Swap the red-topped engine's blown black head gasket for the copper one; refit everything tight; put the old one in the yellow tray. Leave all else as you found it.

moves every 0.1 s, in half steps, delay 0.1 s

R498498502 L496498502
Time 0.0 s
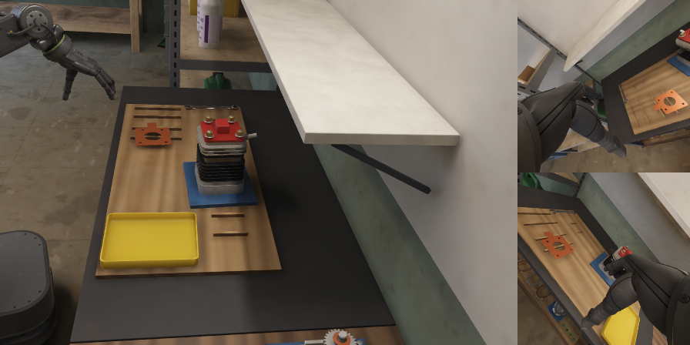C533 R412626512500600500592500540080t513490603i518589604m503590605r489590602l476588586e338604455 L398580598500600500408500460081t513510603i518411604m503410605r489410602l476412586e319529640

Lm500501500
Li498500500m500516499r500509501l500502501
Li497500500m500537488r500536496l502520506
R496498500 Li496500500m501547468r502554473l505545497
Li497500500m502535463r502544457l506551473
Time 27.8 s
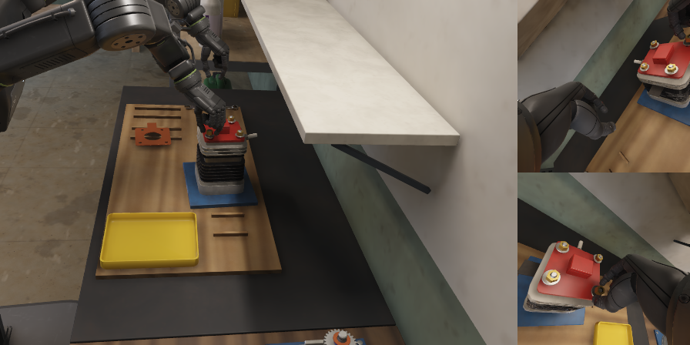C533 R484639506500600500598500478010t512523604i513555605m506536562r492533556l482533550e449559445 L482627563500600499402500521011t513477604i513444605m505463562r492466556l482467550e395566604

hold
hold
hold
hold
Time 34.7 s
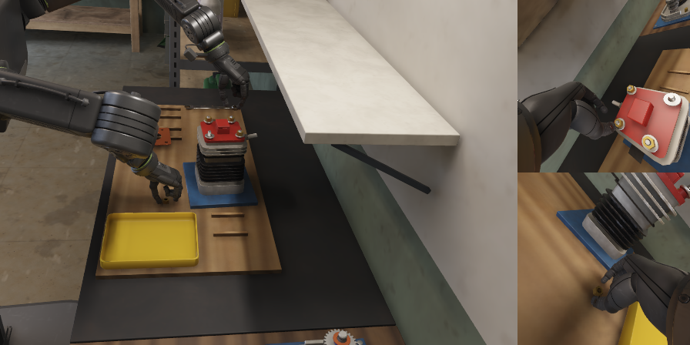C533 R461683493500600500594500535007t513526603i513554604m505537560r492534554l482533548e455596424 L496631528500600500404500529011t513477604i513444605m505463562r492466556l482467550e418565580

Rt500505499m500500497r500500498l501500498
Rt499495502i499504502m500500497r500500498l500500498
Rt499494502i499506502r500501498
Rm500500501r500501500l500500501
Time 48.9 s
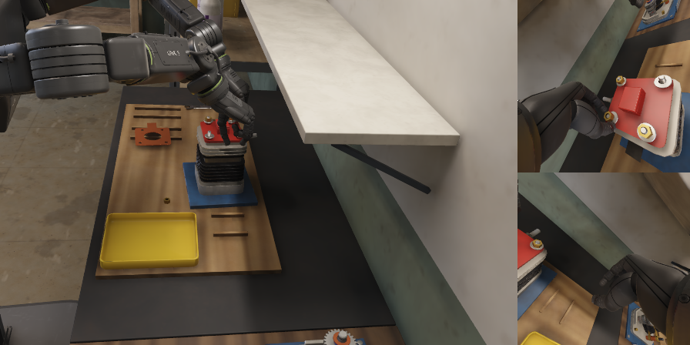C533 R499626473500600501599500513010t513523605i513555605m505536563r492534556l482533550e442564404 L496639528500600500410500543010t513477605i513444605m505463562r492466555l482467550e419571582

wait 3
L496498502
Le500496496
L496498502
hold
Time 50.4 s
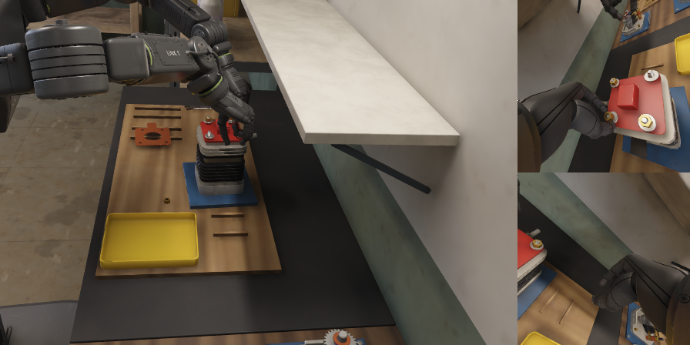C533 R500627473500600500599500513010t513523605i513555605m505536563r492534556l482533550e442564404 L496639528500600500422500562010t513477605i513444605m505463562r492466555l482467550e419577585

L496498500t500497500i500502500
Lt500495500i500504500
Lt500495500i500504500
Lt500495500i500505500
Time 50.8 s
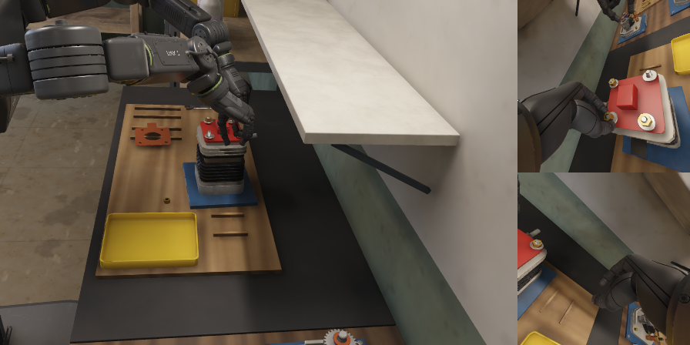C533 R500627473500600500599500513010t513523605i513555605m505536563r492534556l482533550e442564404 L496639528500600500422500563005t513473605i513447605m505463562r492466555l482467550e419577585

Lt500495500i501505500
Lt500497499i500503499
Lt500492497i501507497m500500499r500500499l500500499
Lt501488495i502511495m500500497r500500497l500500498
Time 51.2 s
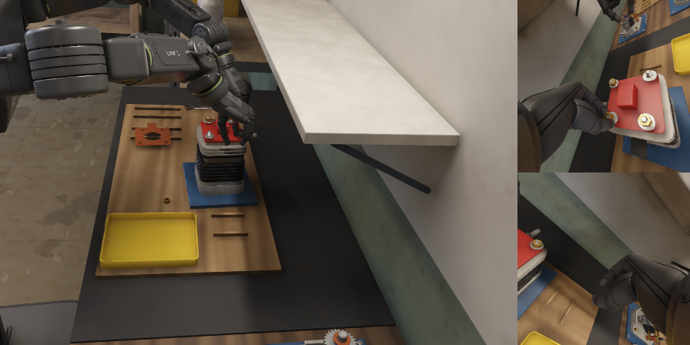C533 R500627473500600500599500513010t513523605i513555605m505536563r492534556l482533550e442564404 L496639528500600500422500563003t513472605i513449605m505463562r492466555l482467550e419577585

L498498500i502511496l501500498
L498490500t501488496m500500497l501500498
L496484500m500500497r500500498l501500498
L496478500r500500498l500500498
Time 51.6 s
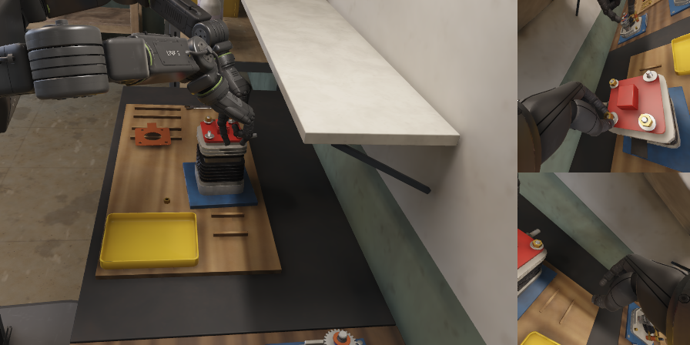C533 R500627473500600500599500513010t513523605i513555605m505536563r492534556l482533550e442564404 L496638528500600500422500563002t513471604i513449605m505463558r492466552l483467547e419577585

L496478500m500500497r500500498l500500498
L498484500r499500498l500500498
hold
Lm500500498r500500498l500500498
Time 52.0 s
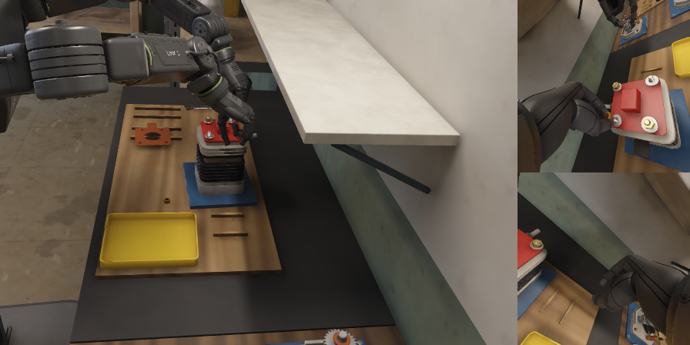C533 R500627473500600500599500513010t513523605i513555605m505536563r492534556l482533550e442564404 L496635528500600500422500563002t513471604i513449605m505463555r492467550l482467545e418576585

hold
hold
L476496504502488500500t502488496m500499498r500499499l500499499e490472503
L451492505502474500500
L431488507500464500500
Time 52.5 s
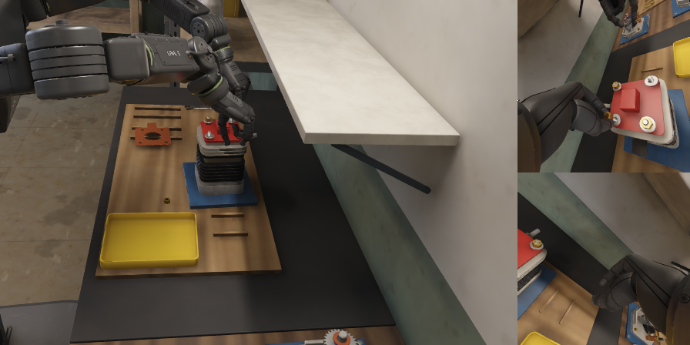C533 R500627473500600500599500513010t513523605i513555605m505536563r492534556l482533550e442564404 L493635529500600500418500557003t513471604i513449605m505462553r492466548l482466543e416571586

R496498504 L421488506500460500500e462442518
R498500522500508500500 L421488506500458500500r499499499l500499500e464462522
R502504544500516500500 L423488506500456500500
R505510573500526500500 L425488508500456500500
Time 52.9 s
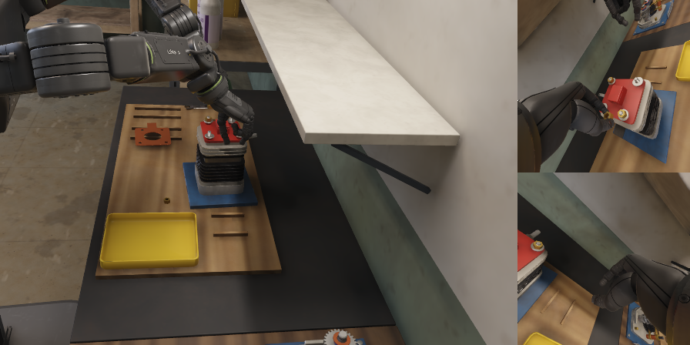C533 R500627476500600501600500509010t513523605i513555605m505536563r492534556l482533550e443563408 L479633529501600500406500534003t513471604i513449605m505462552r491465547l482465543e409562590

R505512593498532500500 L423490508500458500500
R505512605498536500500e537496628 L425494508500458502500
R503512607500536498500e530502636 L427498507500458502500
R503512605500536498500e519504635 L435510505500460502500
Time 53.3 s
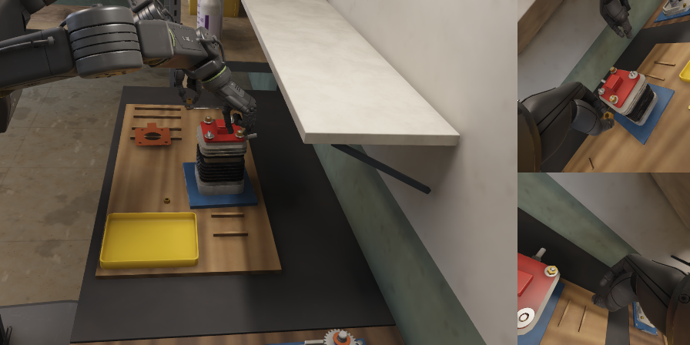C533 R501630496499600500599501484010t513523605i513555605m505536563r492534556l482533550e450563429 L464632531501600500400501505003t513471604i513449605m505462552r491465547l482465543e404558592

R502512597500534498500e507504633 L441526502500466502500
R502510577500528498500e499506610 L452558501502478500500
R501506554502520498500e496508576 L462588500
R501502528 L472610497
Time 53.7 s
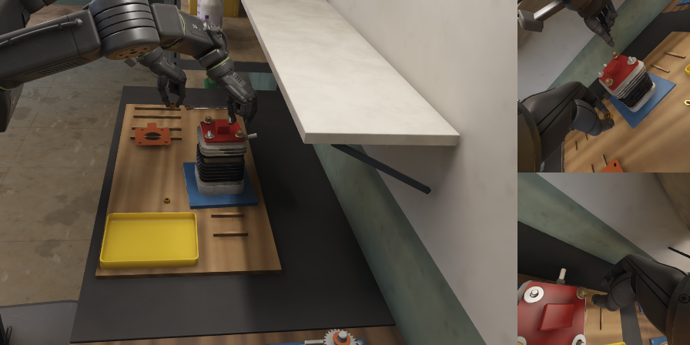C533 R502631509500600500595500469010t513523605i513555605m505536563r492534556l482533550e450563449 L457641532501600500400501492003t513471604i513449605m505462552r491465547l482465543e407562592

L481618494e540598506
R498500498500500500500 L485622492e538608500
L484622494e533602495
L484618496e523604494
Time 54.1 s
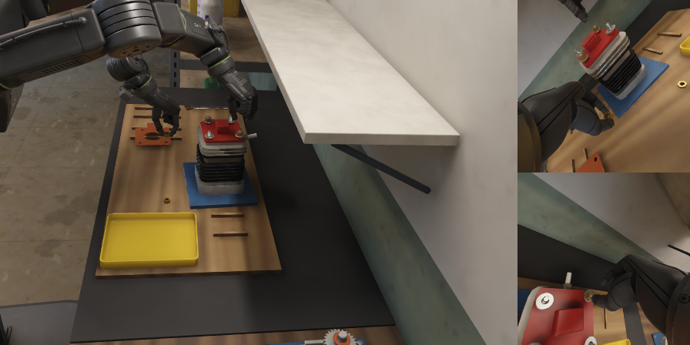C533 R502632511500600500595500468010t513523605i513555605m505536563r492534556l482533550e450564451 L454663531500600501400500492003t513471604i513449605m505462552r491465547l482465543e414580591

Re502504504 L486608499e510606501
L490584499
L492556499
L496534498
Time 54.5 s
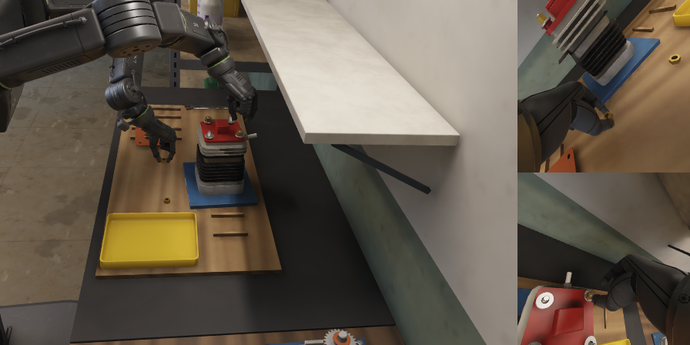C533 R502632511500600500595500468010t513523605i513555605m505536563r492534556l482533550e450564451 L452680531500600501400500492003t513471604i513449605m505462552r491465547l482465543e416595591

R498498498 L498522498
L498512498
Lt501491497i501508497r500499500
Lt500497499i500503499
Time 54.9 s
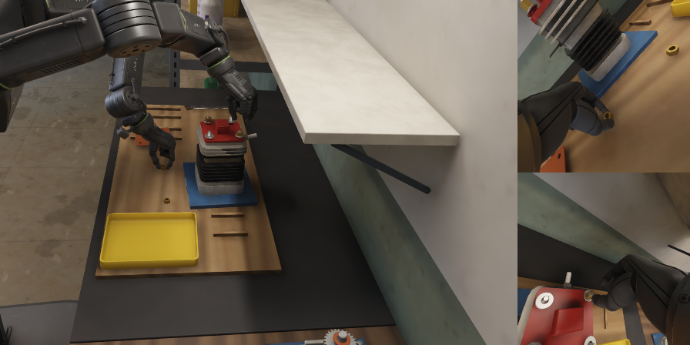C533 R502632511500600500595500468010t513523605i513555605m505536563r492534556l482533550e450564451 L452683531500600501400500492003t513471604i513449605m505462552r491465547l482465543e416597591

Lt500501500i500499500r500501500
Lt500502500i500499500r500501500
Lt500502500i500498500
Lt500503500i500498500
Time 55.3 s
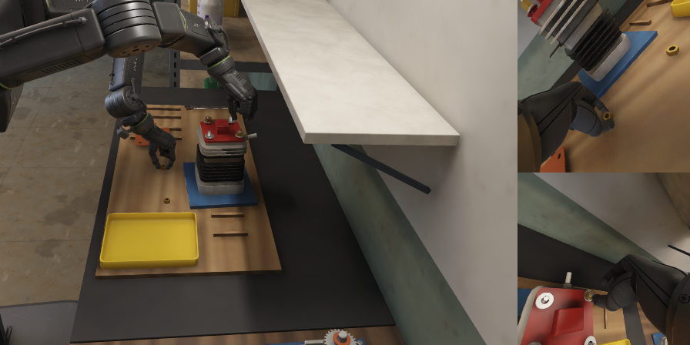C533 R502632511500600500595500468010t513523605i513555605m505536563r492534556l482533550e450564451 L452683531500600501400500492006t513473604i513447605m505462552r491465547l482465543e416597591

Lt500507500i500494500m500500501r500500501l500501501
Lt500508500i500493500m500503503l500500502
Lt500508500i500494500m500502506r500501505l500501504
Li500498500m500501507r500501503l500501502
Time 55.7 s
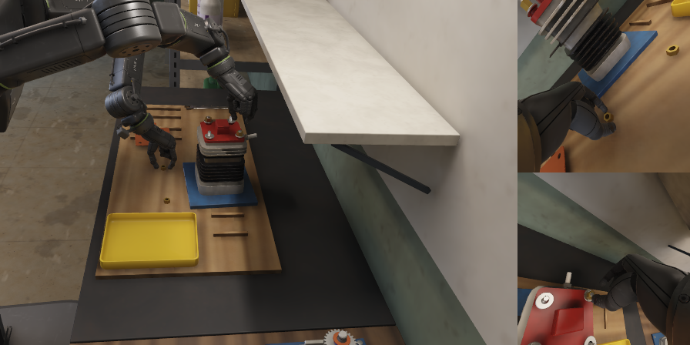C533 R502632511500600500595500468010t513523605i513555605m505536563r492534556l482533550e450564451 L452683531500600501400500492016t513481604i513440605m505464557r491466550l481466546e416597591

Lt500501500m500499506l501502503
Lt500499500i500499500m500499504r500500504l501501504
Lt500494500i500504500l501500503
Lt501489498i501508498m500500498r500499501l500499500
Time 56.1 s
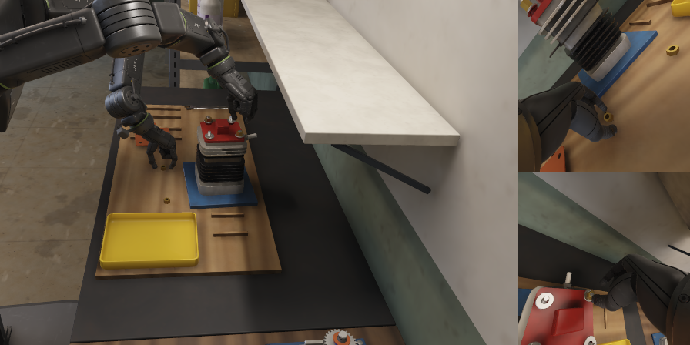C533 R502632511500600500595500468010t513523605i513555605m505536563r492534556l482533550e450564451 L452683531500600501400500492014t513479604i513441605m505463562r492466554l482467550e416597591

Lt501488498i501511498r500500498l501500498
Lt499503501i499498501m500500501r500500501l500500501
Lm500500502l500500501
Lt499508501i499494501
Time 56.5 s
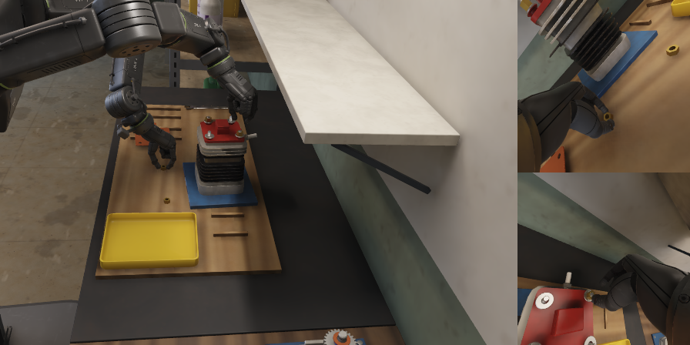C533 R502632511500600500595500468010t513523605i513555605m505536563r492534556l482533550e450564451 L452683531500600501400500492010t513476604i513444605m505464561r492466554l482467549e416597591

R498498498 L498500498m500500501l500500501
Lt500503500m500500501
R498498496
hold
hold
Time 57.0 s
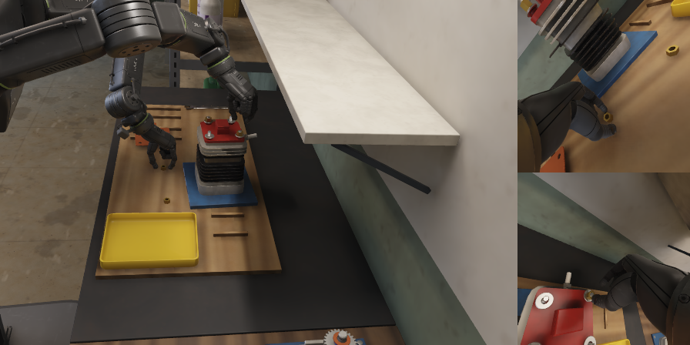C533 R502631510500600500595500468010t513523605i513555605m505536563r492534556l482533550e450564451 L452683530500600501400500492015t512480604i513441605m505464562r492466555l482467550e416597591

hold
R498516496500498500500
R497534492500494500500 Li500500501
R497544492
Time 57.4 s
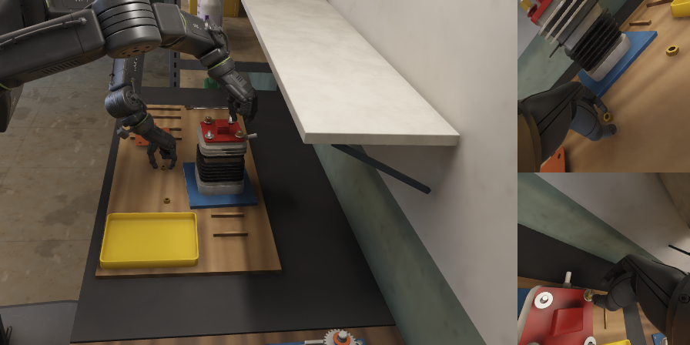C533 R502634510500600500595500469010t513523605i513555605m505536563r492534556l482533550e451565450 L452683530500600501400500492015t512480604i513441605m505464562r492466555l482467550e416597591

R499540494t500504500i500498500
R498524498t500506500i500496500 Lt500499500
hold
Rt500501500i500496500
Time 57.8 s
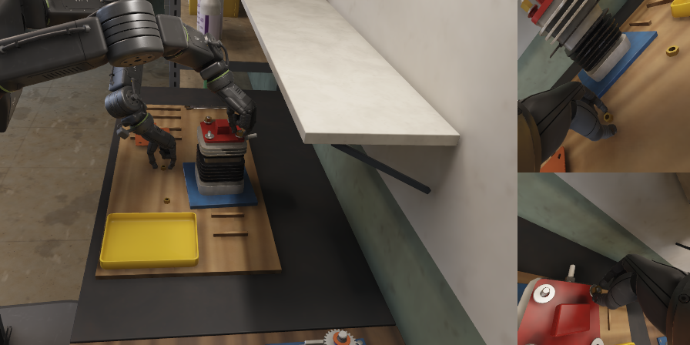C533 R502640509500600500595500470004t513527605i513552605m505536563r492534556l482533550e452568450 L452682530501600501400501492015t513480604i513441606m505464562r492466555l482467550e416597591

R498500498i500496500 Li499500499
Rt500503499i500499500
Rt501511497i501493497m500500498r500500499l500500499
Rt501518494i502487495m500500497r500500497l500500498
R498498498500498500500t502521492i503483493l501500498 Li500499500
R498498498500488500500m500500497l501500498
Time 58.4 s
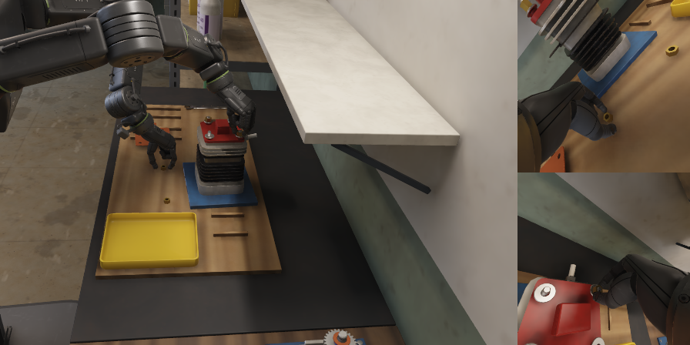C533 R502640509500600500595500470002t513528604i513550605m506537561r492534554l482533549e452568450 L452683530500600501400500492015t513480604i512442605m505463562r492466555l482467550e416597591

R500498498500472500500i503483493m500500497r500500498l501500498
R500498498500454500500r500500498l500500498e509514455
R500498498500440500500m500500497r500500498l500500498
R498498498502430500500 Li500501500
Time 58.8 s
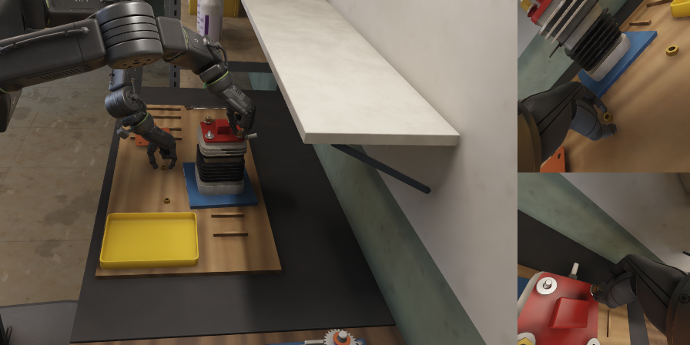C533 R502640509500600500599500490002t514529604i513550605m506537558r492534552l483533546e453569443 L452683530500600500400500492015t513480604i512441605m505463562r492466555l482467550e416597591

R498498498502426500500m500500497r500500498l500500498
R498498500502426500500e501510448
R498498500502426498500
R498498500500430498500t500519493m500501498r500501498l500501499
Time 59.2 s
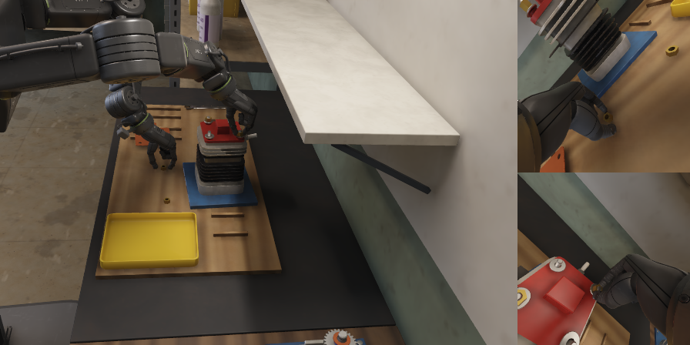C533 R502640509499600500594501535002t514529604i513550605m506537554r492534550l482533544e453571433 L452683530500600501400500492015t512480604i512442605m505464562r492466555l482467550e416597591

R498498500500436500500
R498498500500450500500
R498498498502466500500
R496498498502482500500r499501499l500501499 Lt501500500
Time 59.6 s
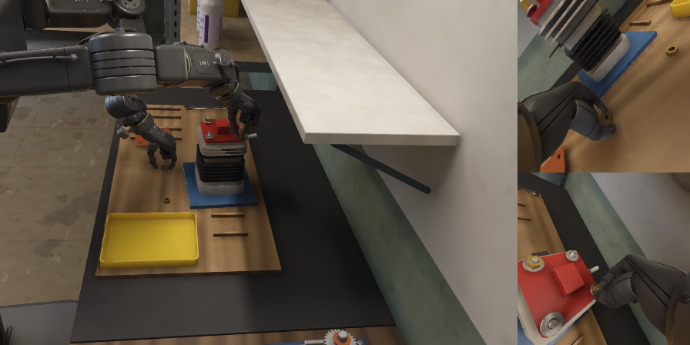C533 R502640509500600500575500566002t513529604i513550605m506538553r492534548l482534544e454574428 L452683530500600501400500492015t512480604i512442605m505464562r492466555l482467550e416597591

Rt500514495i502486495
R496498500500498500500t500505499i501495499r500501500l500500501
Rt500499500i500500499r501499501l500499501
Rt500498500i500501500
R498500498t500498500i500501500
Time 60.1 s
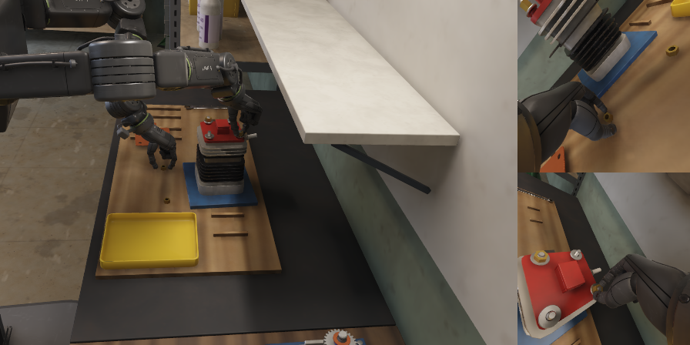C533 R502640509500600500571500570005t513527605i513553605m506538553r492534548l482534544e454575427 L452683530500600501400500492015t513480604i512442605m505464562r492466555l482467550e416597591

Rt500498500i500501500
Rt500497500i500503500
hold
Rt500497500i500501500m500500501r500500501l500500501
Rm500499505r500499502
Rm500498506r499500505l501499504
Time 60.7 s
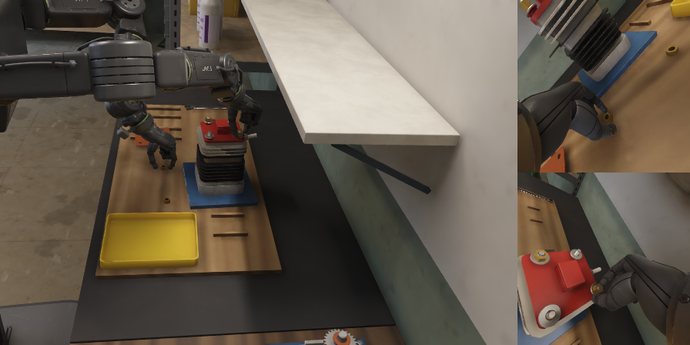C533 R502640509500600500571500570010t513524605i513555605m506538553r492534549l482534544e454575427 L452683530500600501400500492015t513480604i512442605m505464562r492466555l482467550e416597591

Rm500499505r499500504
Rm500501503
Rm499501503r500500502l500500501
Rl500500502
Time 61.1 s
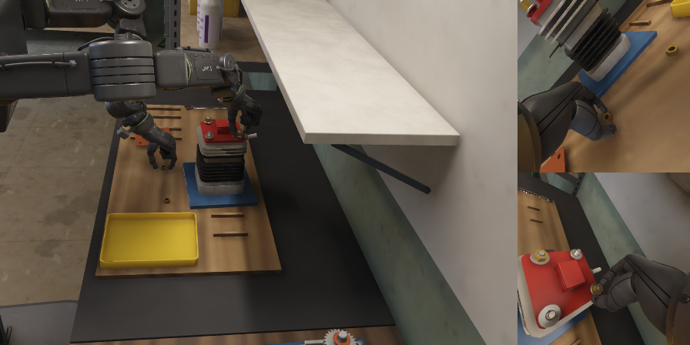C533 R502640509500600500571500570010t513523605i513555605m505537561r492534554l482533548e454575427 L452683530500600501400500492015t513480604i512442605m505464562r492466555l482467550e416597591

Rr500500502 Lt501500501
R500498498500498500500m500500502 L498496498
R513500491500486500500 L498478500
R524500482500474500500 L498454502e495466510
R515500471500476500500 L497424512t499500499
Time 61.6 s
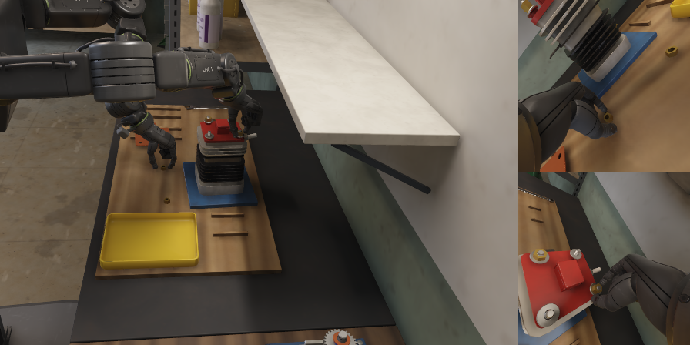C533 R505640508500600500566500576010t513523605i513555605m505537562r492534555l482533550e454577426 L452679530500600501400500492015t513480605i512442605m505464562r492466555l482467550e415595591

R493498471e496502476 L494402521e469426529
R456498502 L493388529e458418538
R432496539 L496382536t500497500i500502500e448414539
R455498564 L507382545500502502500t500497500e438418540
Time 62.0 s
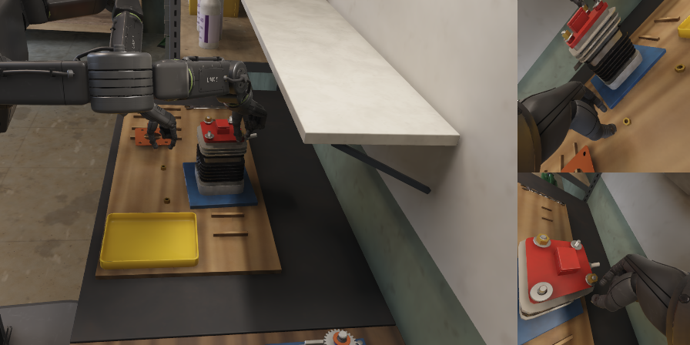C533 R502640506500600500561500579011t513523605i512558606m505537563r492534555l482533550e453575424 L452663534501600501400501492015t512480604i512442605m505464562r492466555l482467550e408581598

R495500566 L519386554500504502500t501492499i501507499m500500498r500500499l501500498e430426539
R548498519t499500500 L532394564498508500500t500499500i501500500m499500500r500500501l501500500e426440537
R571500469 L545402567500512500500t500496499i500504499m500500499r500500499l500500499
R543500436 L556408566500512500500t499502501i499498501m500500501r500500501l500500501
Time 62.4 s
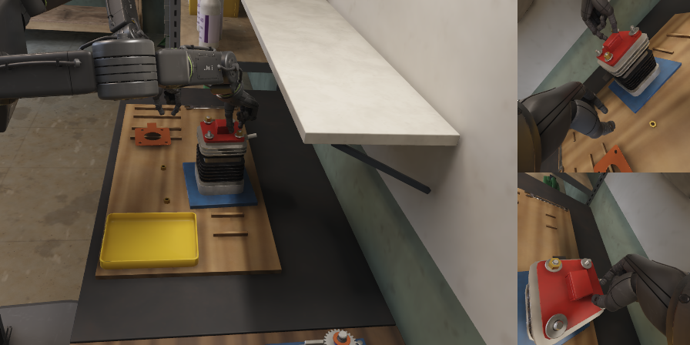C533 R504640513499600500561501579013t521521605i513555605m505537563r492534555l482533550e455578431 L457641547500600500400500497008t513475604i513445605m505464562r492466555l482467550e395569605

R499500432t493502500 L556416562500512500500
R454500473t486507499 L549432549500510500500
R429500527t496503499 L534450538502508500500t500501500
R452496561t499501500e504480543 L513470525i500501500
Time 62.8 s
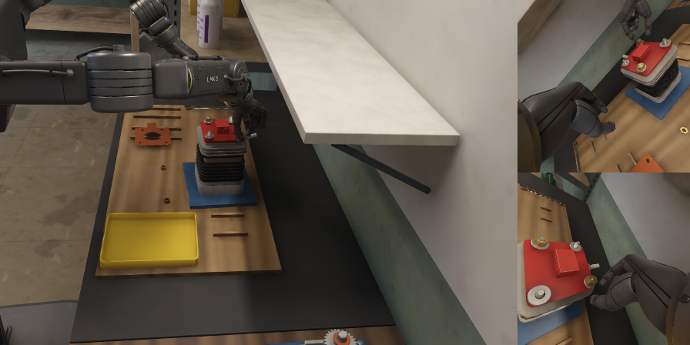C533 R502640506500600500561500579011t513523605i512557606m505537563r492534555l482533550e453576424 L466629555500600500400500503010t512477605i512444606m505464562r492466556l482467550e388566607

R494498564
R546496519 L495496506500500498500
R570500467
R543500434
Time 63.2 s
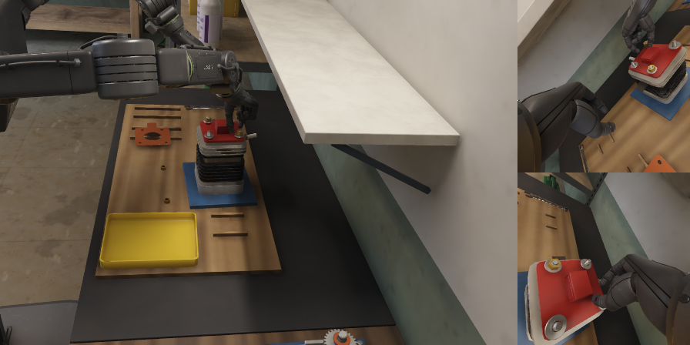C533 R504639514499600500561501579011t522522605i513555605m505537563r492534555l482533550e455578431 L466626559500600500400500504010t512477605i512444606m505464562r492466556l482467550e387566608

R499502428t493500500
R457502468t482500500
R431502523t491502499e494468503
R454496562t497501500e504478545
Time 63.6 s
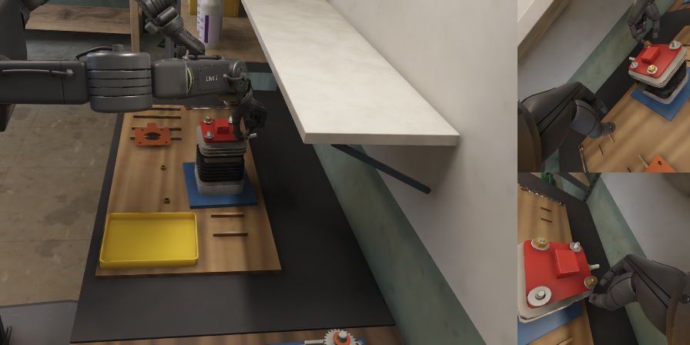C533 R502640506500600500562500579011t514523605i513556606m505537563r492534555l482533550e453576424 L467626557500600500400500504010t512477605i512444606m505464562r492466556l482467550e388566607

R493496566
R542496520t501500500
R569500469i500499500
R543500434
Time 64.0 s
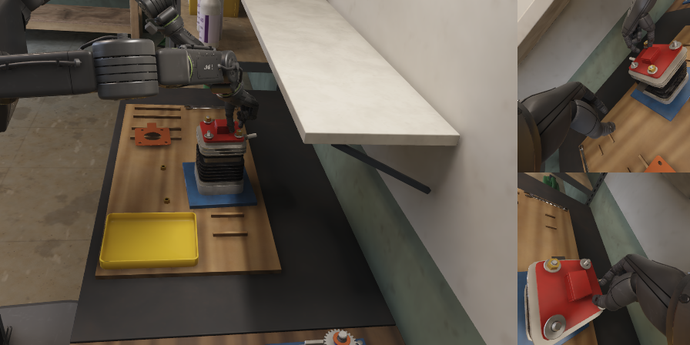C533 R502639514499600500561501579011t515522605i513555605m505537563r492534555l482533550e455578431 L466626559500600500400500504010t512477605i512444606m505464562r492466556l482467550e387566608

R501500428t493502500
R457500469t483505500
R429500525t494503499e495470506
R452498561t498501500
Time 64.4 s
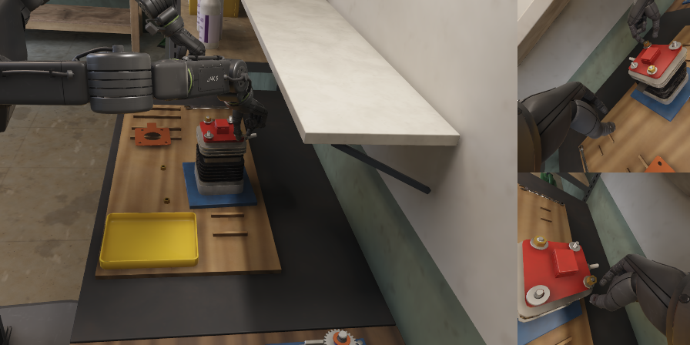C533 R502640506499600500561500579011t513523605i513556606m505537563r492534555l482533550e453576424 L467626557500600500400500504010t512477605i512444606m505464562r492466556l482467550e388566608

R493498566i501496499
R544496521t501499500i501496499
R569498469
R543500434
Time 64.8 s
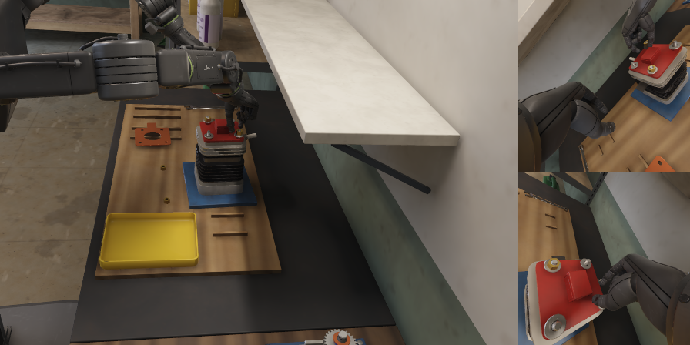C533 R504639513499600500561501579011t521522605i513555605m505537563r492534555l482533550e455578430 L466626559500600500400500504010t512477605i512444606m505464562r492466556l482467550e387565608

R501502428t493501500
R455500471t484505499e489476467
R427500527t495502499i499500500
R451496563t498501500
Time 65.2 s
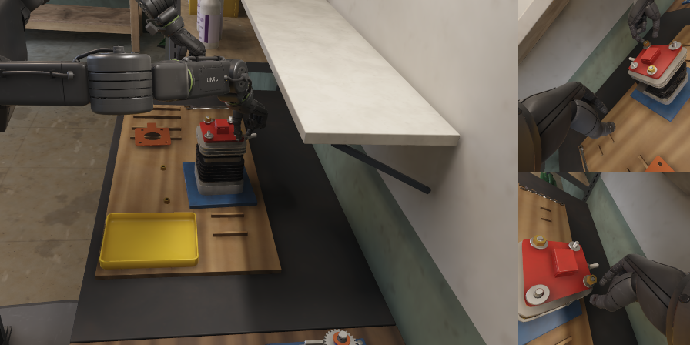C533 R501640506500600500562500579012t512523604i512560606m505537563r492534555l482533550e453576424 L468626557500600500400500504010t512477605i512444606m505464562r492466556l482467550e388566608

R493496566
R546496521t501500500
R570500467
R543502432
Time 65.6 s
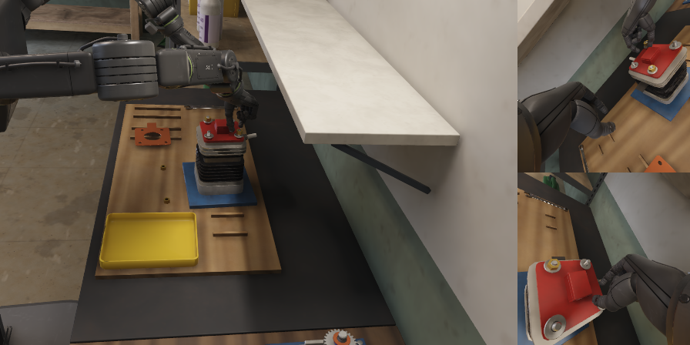C533 R502639514499600500561501579011t515523605i512556605m505537563r492534555l482533550e455578430 L466626559500600500400500504010t512477605i512444606m505464562r492466556l482467550e387566608

R506502424t492500500e490496445
R492502439t482498501
Rt489502500
R493498493t497501500
